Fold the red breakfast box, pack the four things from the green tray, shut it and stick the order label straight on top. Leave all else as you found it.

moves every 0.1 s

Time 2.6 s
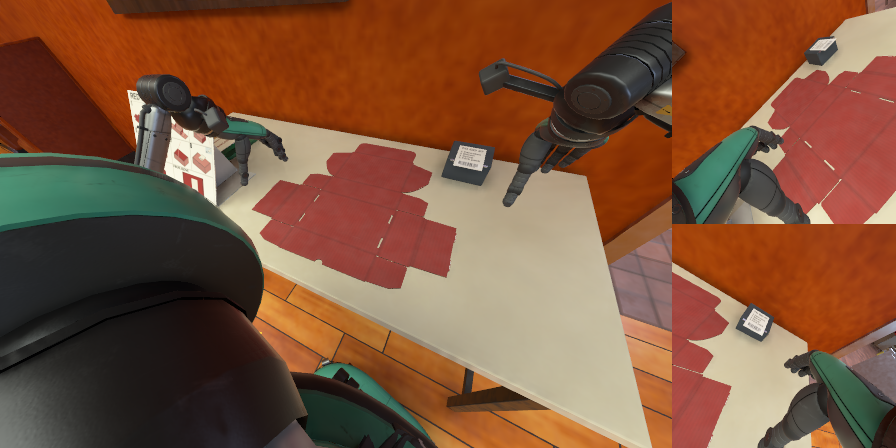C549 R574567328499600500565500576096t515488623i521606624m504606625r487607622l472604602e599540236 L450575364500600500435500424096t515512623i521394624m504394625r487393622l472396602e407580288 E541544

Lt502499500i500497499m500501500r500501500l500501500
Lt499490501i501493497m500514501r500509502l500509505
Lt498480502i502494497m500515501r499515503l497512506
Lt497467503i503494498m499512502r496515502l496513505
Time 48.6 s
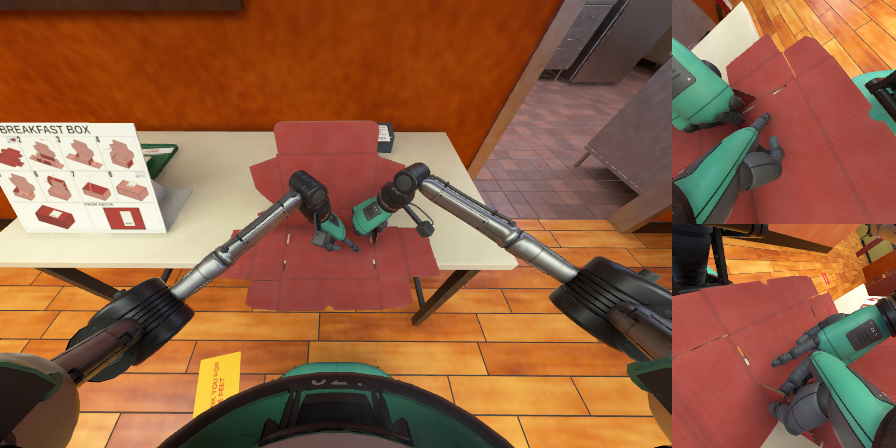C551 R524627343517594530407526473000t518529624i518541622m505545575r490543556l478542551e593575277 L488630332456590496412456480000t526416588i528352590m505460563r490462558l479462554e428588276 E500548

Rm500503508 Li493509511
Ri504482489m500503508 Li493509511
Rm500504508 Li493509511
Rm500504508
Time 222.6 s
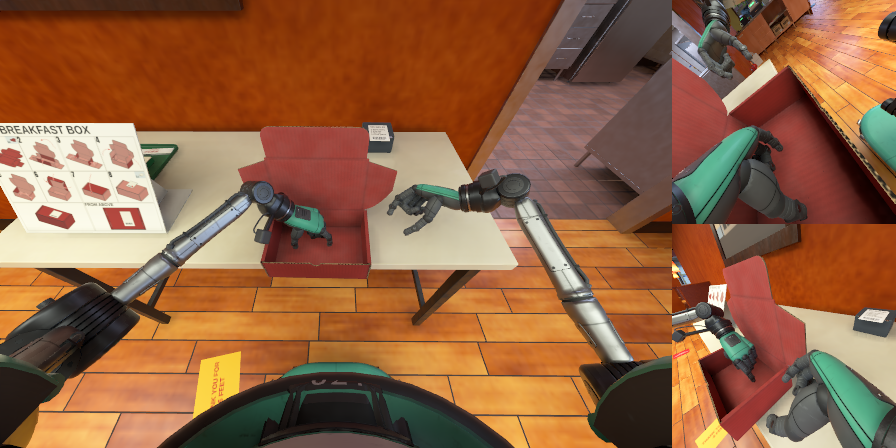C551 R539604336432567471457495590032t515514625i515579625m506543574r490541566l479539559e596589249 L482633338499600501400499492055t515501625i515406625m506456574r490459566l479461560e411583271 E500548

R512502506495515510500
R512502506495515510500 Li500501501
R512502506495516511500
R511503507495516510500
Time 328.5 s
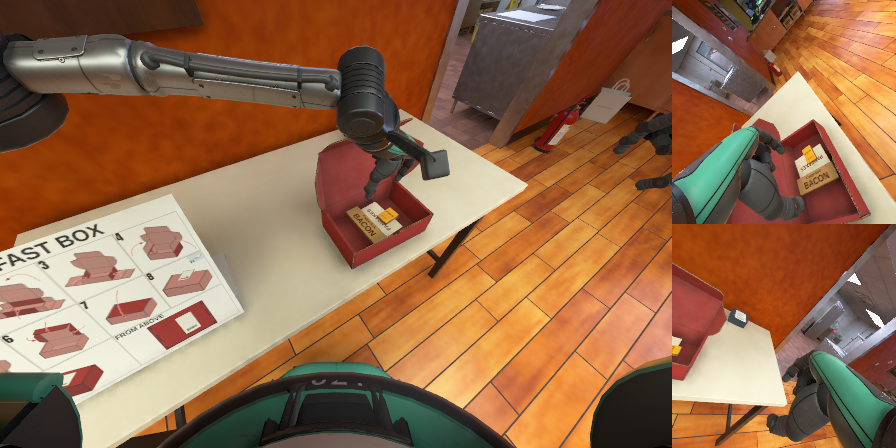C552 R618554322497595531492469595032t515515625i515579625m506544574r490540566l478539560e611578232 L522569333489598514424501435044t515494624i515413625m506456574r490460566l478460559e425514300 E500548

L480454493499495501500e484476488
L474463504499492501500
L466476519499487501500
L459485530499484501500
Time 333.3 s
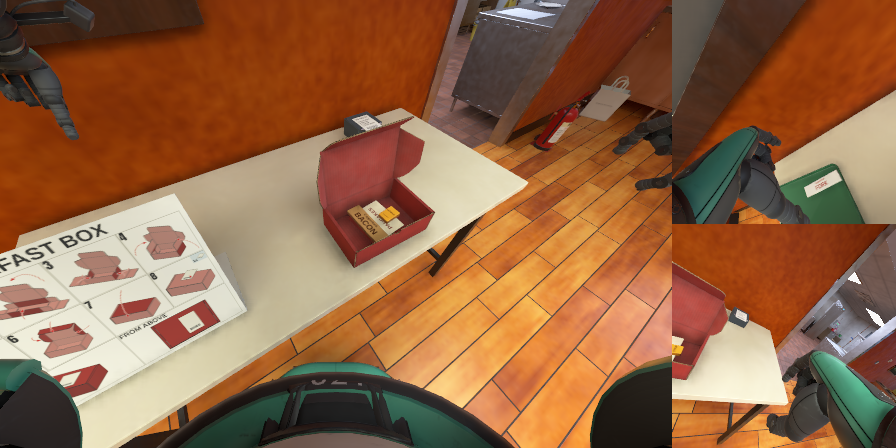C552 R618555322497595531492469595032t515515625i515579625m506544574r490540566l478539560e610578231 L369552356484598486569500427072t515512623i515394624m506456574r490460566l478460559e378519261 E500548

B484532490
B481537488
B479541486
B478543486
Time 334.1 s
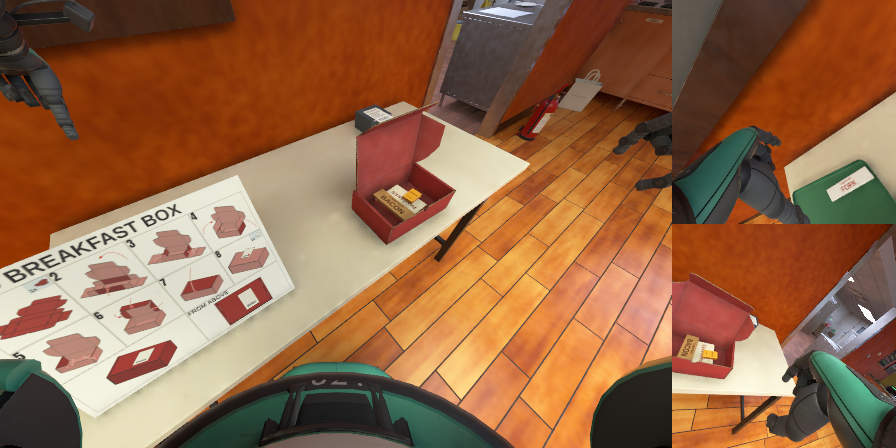C552 R618554322498595531492469595032t515515625i515579625m506544574r490540566l478539560e612578232 L369553356485598486569500427072t515512623i515394624m506456574r490460566l478460559e379519262 E500548

B487526491
B490519494
B494511497
hold
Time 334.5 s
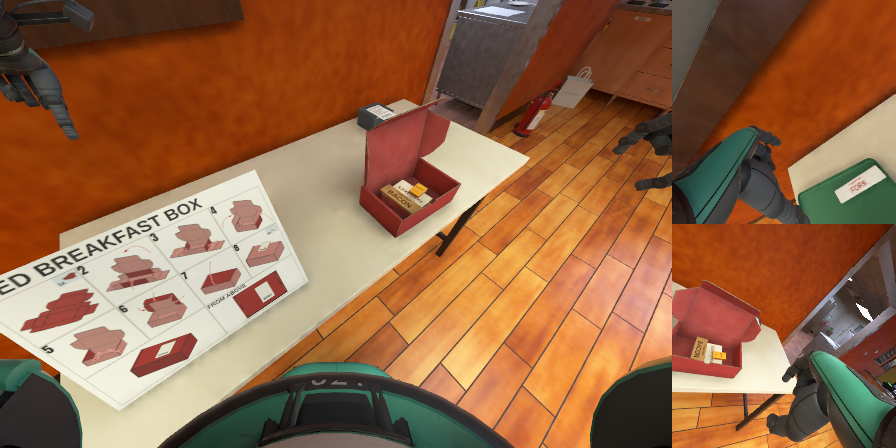C552 R618554322498595531492469595032t515515625i515579625m506544574r490540566l478539560e612578232 L369553356485598486569500427072t515512623i515394624m506456574r490460566l478460559e379519262 E500548

hold
hold
hold
hold
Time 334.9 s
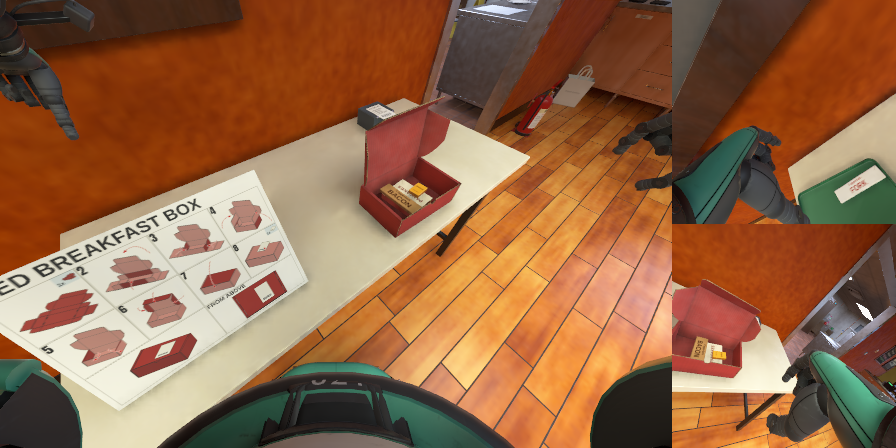C552 R618554322497595531492469595032t515515625i515579625m506544574r490540566l478539560e611578231 L369553356485598486569500427072t515512623i515394624m506456574r490460566l478460559e378519262 E500548

hold
hold
hold
hold
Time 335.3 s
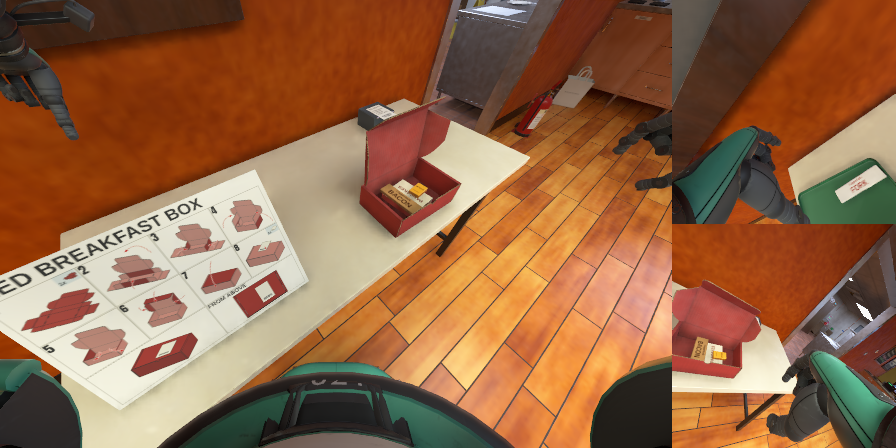C552 R618554322497595531492469595032t515515625i515579625m506544574r490540566l478539560e611578232 L369553356485598486569500427072t515512623i515394624m506456574r490460566l478460559e379519262 E500548

hold
hold
hold
hold
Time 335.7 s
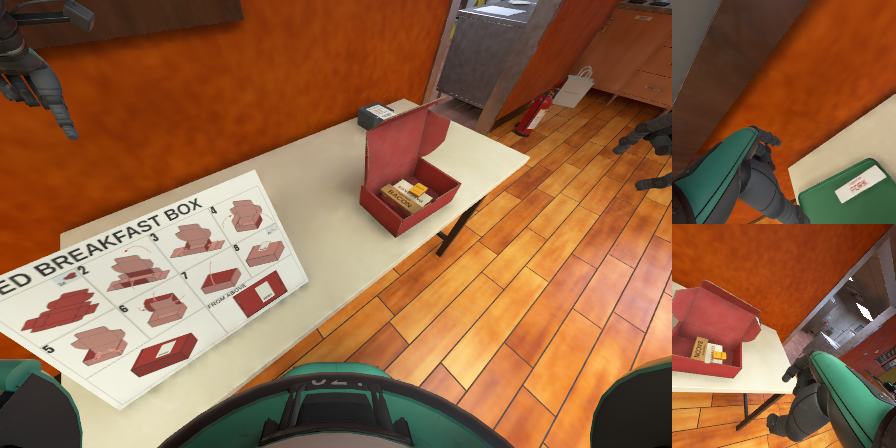C552 R618554322497595531492469595032t515515625i515579625m506544574r490540566l478539560e611578232 L369553356485598486569500427072t515512623i515394624m506456574r490460566l478460559e379519262 E500548

hold
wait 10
Le501494500
Le501490497
Le502487498
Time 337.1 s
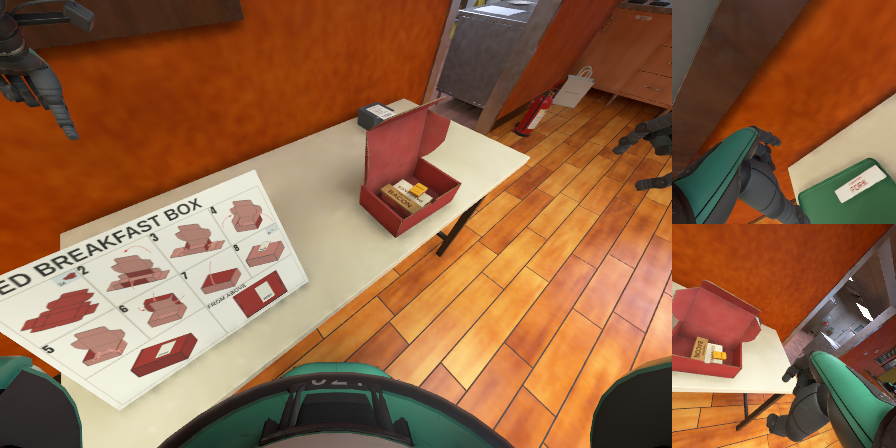C552 R618554322497595531492469595032t515515625i515579625m506544574r490540566l478539560e611578232 L369553356485598486569500427072t515512623i515394624m506456574r490460566l478460559e379517262 E500548

Le502488498
Le503486499
Le503487499
hold
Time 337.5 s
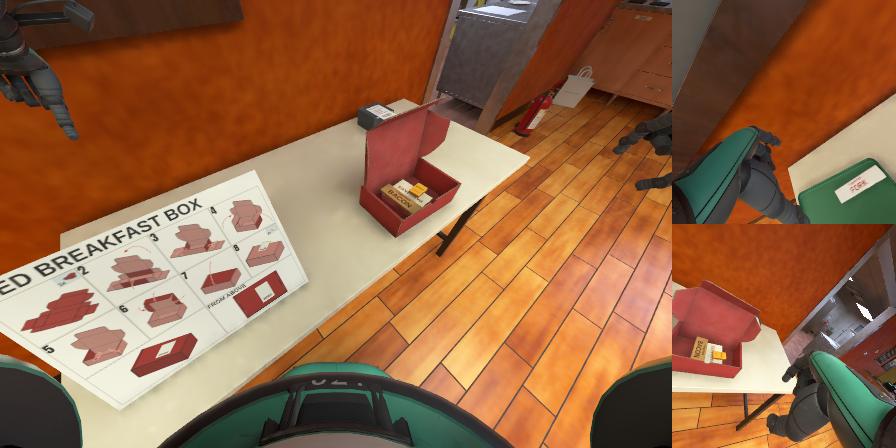C552 R618554322497595531492469595032t515515625i515579625m506544574r490540566l478539560e611578232 L369553356485598486569500427072t515512623i515394624m506456574r490460566l478460559e380511261 E500548

hold
hold
L499500499
hold
L500507499t500491502i500509502
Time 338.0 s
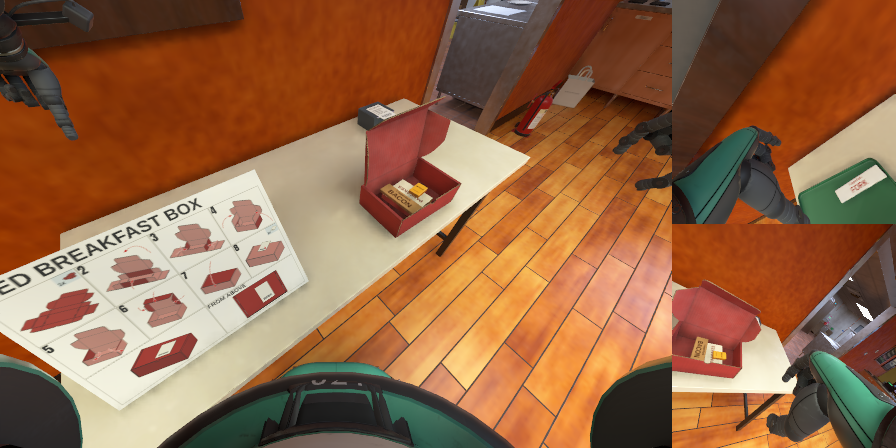C552 R618554322497595531492469595032t515515625i515579625m506544574r490540566l478539560e611578232 L369553356485598486569500427072t515512623i515394624m506456574r490460566l478460559e380511261 E500548

L501526500t500485502i500515502e496514500
L501544499t500485499i500516498e494523500
L500552499t500489496i500512494e495520499
L501552498t500491490i500510486e497516501
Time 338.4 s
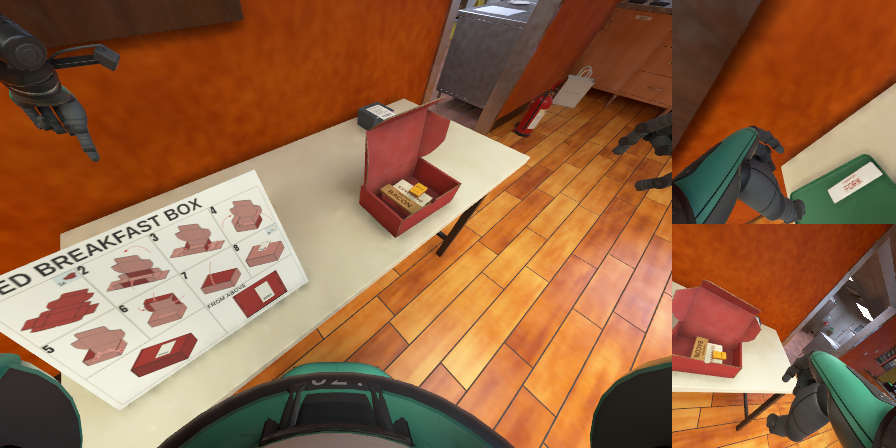C552 R618554322497595531492469595032t515515625i515579625m506544574r490540566l478539560e611578232 L369568356485598486569500427046t515496623i515413623m506456574r490460566l478460559e378518261 E500548

L501551498t501490485i500504492e497517500
L501551498t500493489i500503492e499515503
L501551498t500496495i500501499
L501550499t500495501i501508496m500500498r500500498l501500499
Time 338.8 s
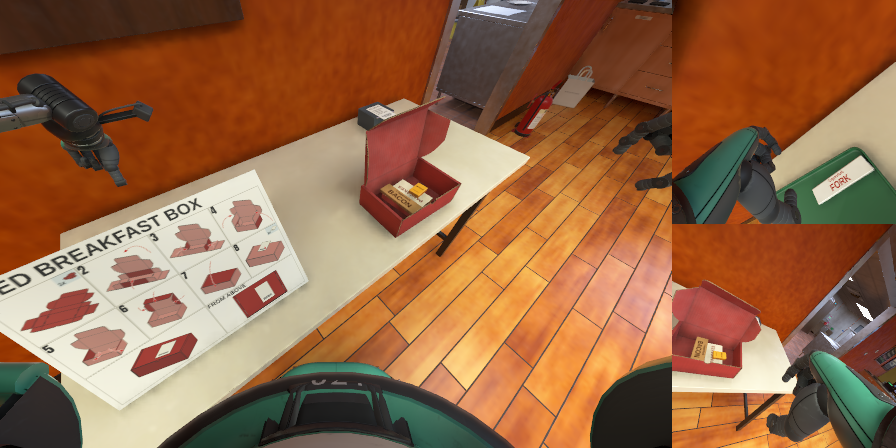C552 R618554322497595531492469595032t515515625i515579625m506544574r490540566l478539560e611578232 L369589356484598486568500427033t515486610i515419612m506456574r490460566l478460559e378523262 E500548

L501552498t500500499i500501500m500500501r500501500l501500500
L501551499t500496498i500504499m500500499r500500499l501500499
L501551499500500499500t501492497i501506499m500500497r500500497l500500497
L501543498t500491498i501509498m500500497r500500497
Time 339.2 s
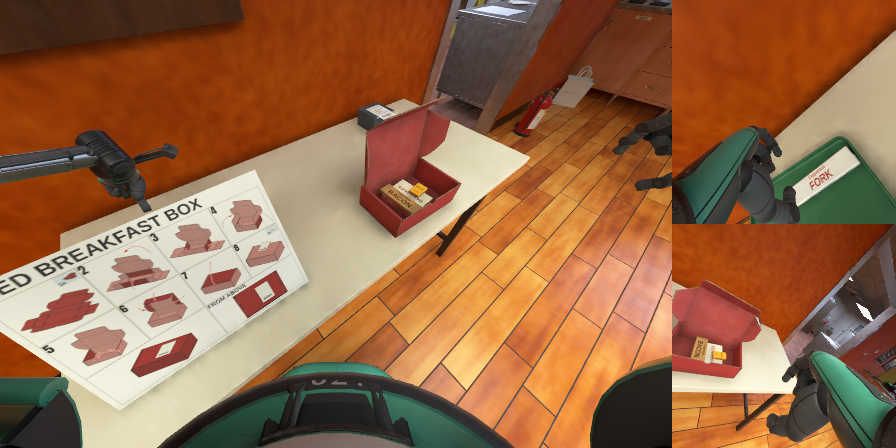C552 R618554322497595531492469595032t515515625i515579625m506544574r490540566l478539560e611578232 L370611355485598485568500427026t515482609i516424611m506456573r490460565l479460558e380529267 E500548

L501524498t500504500i500496499m500500501r500500501l500501502
Li499492499m500500503r500500502l500500502
Lr500500502l500500502
Lr500500501l500500501
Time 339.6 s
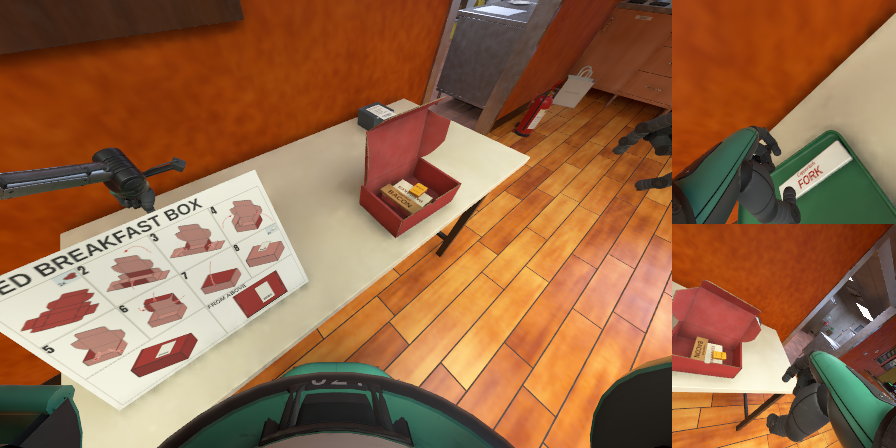C552 R618554322497595531492469595032t515515625i515579625m506544574r490540566l478539560e611578232 L370617355485598486568500427031t515485609i515421610m506456574r490460565l478461559e381531268 E500548

hold
L500501501
L500510500
L500522500500501500500
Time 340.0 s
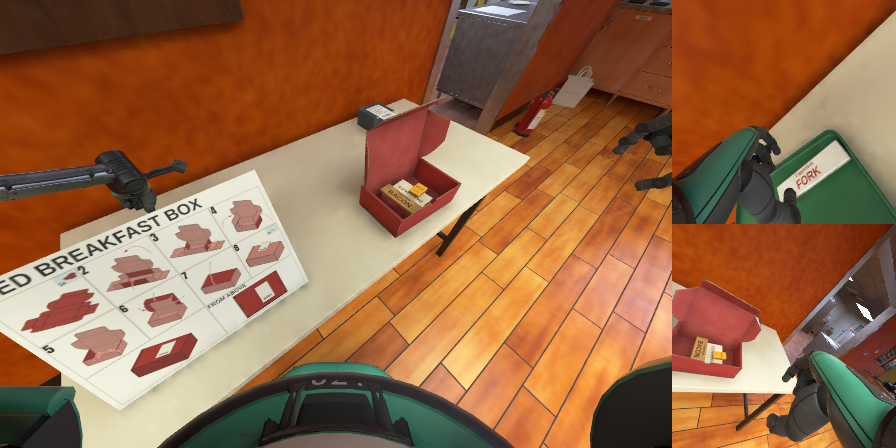C552 R618554322497595531492469595032t515515625i515579625m506544574r490540566l478539560e611578232 L370620355485598486568500427032t516486609i515420609m506456574r490460566l478461560e381532269 E500548

L500530499
L500532499500501500500
L501527500
L500520500e504513504
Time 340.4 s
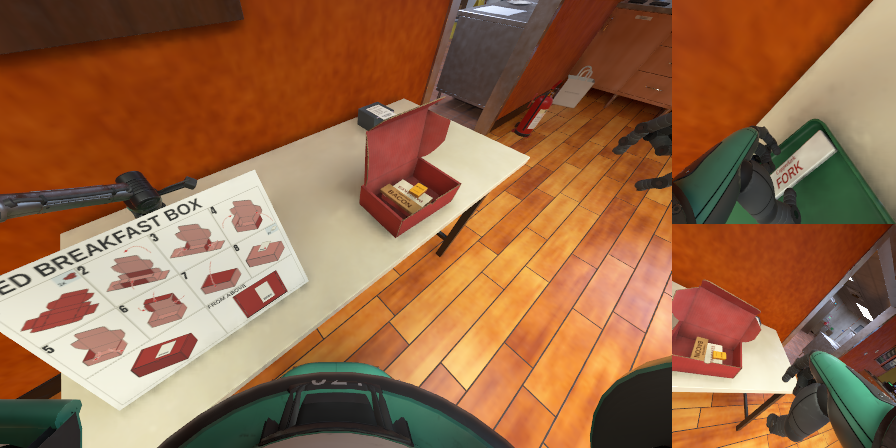C552 R618554322497595531492469595032t515515625i515579625m506544574r490540566l478539560e611578232 L370632355485598485567499426032t516486609i515420609m506456574r490460566l478461560e384536272 E500548

L500515500e502513500
L500514499e503510502
L500514499
Li500499502
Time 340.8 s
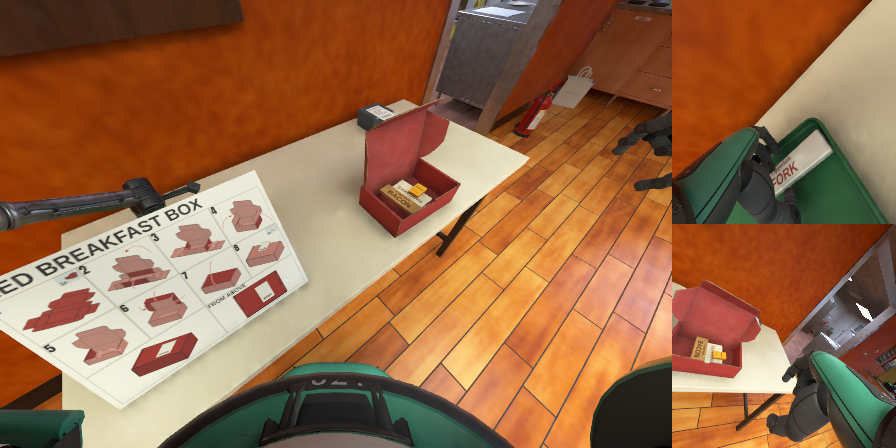C551 R618554322497595531492469595032t515515625i515579625m506544574r490540566l478539560e611578232 L369634356483598488568503426032t516486609i516421607m506456574r490460566l478461560e384540273 E500548

L499501501499500500500
Li499498504
L499502501499500499500
hold
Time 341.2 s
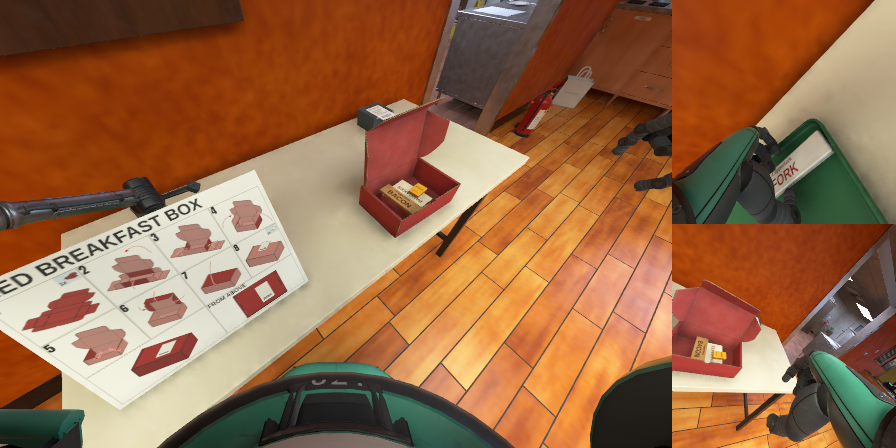C551 R618554322497595531492469595032t515515625i515579625m506544574r490540566l478539560e611578232 L370633356483598489568503427032t516486609i515421610m506456574r490460566l478461560e384540273 E500548

Li500498501
L499501501500500500500
L499503500499500499500
L499505500i500498500
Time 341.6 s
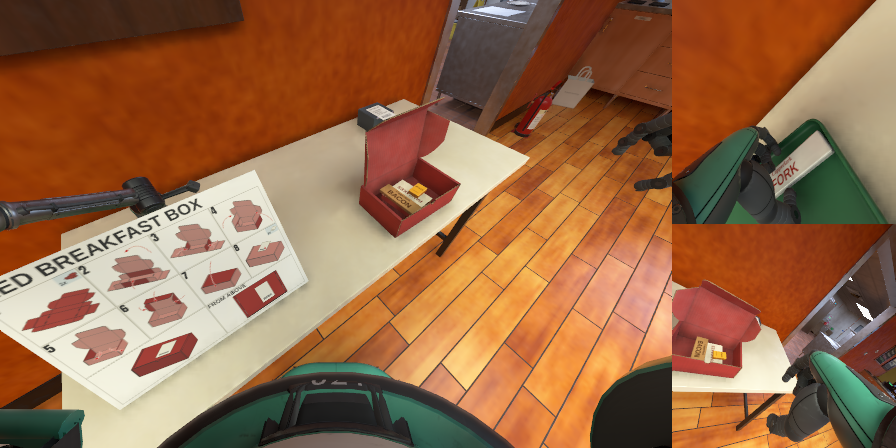C551 R618554322497595531492469595032t515515625i515579625m506544574r490540566l478539560e611578232 L369633356483598489568503427032t516486609i515421611m506456574r490460566l478461560e384540273 E500548

L499507499497501498500
L499508498i500498500
hold
hold
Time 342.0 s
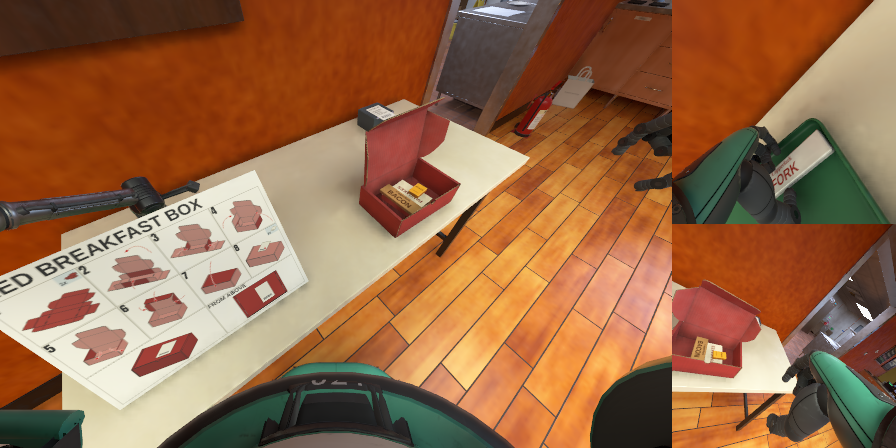C551 R618554322497595531492469595032t515515625i515579625m506544574r490540566l478539560e611578232 L369633356483598488567503426032t516486609i515421609m506456574r490460566l478461560e384540273 E500548

L499508498
hold
L499507498
L499503498
L500499498
L500499498i500498502
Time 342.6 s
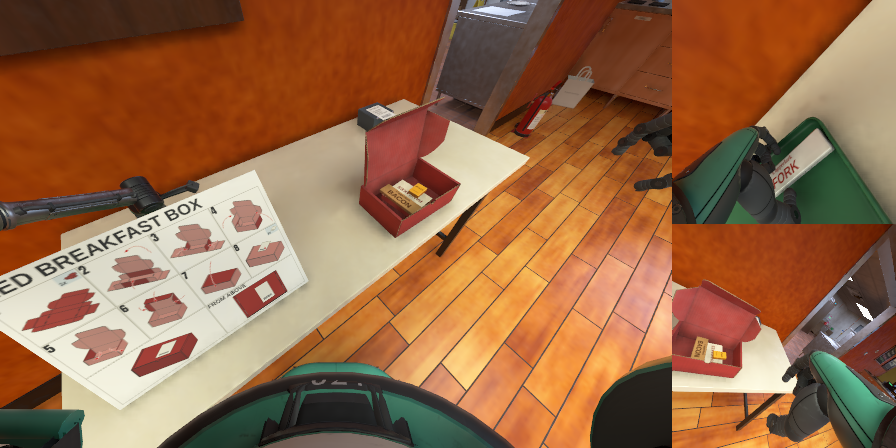C552 R618554322497595531492469595032t515515625i515579625m506544574r490540566l478539560e611578232 L370633355484598487567502426033t516486609i515419610m506456574r490460566l478461560e384539272 E500548

L501501498i500499501
L503503497i500501500
L503504496i500501499
L502504497i500502499
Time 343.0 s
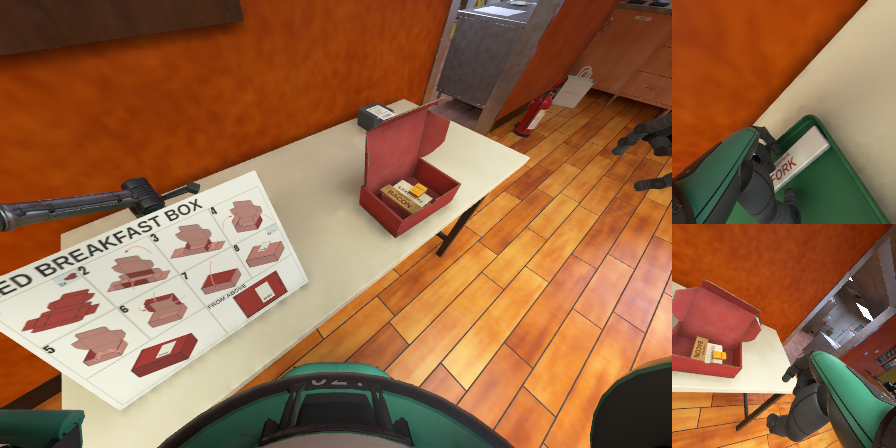C552 R618554322497595531492469595032t515515625i515579625m506544574r490540566l478539560e611578232 L371634354484598487567501426033t516486609i515419610m506456574r490460566l478461560e384539272 E500548

L500505498
L500507499
L500508499i500502500
L500508498498500499500
